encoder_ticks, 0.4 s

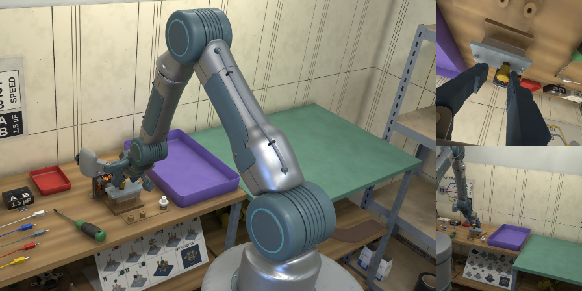R joints 17 47 115 1 -22 -1, 640 -192 97, 61 -20 -77, 30 95 0, 40. Torso joints 261. Camera -208 717 930, 44 -76 -48, -82 -55 12
2245,2584,3354,2060,1802,2038,40,261

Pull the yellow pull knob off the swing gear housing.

2246,2583,3355,2057,1803,2041,0,261
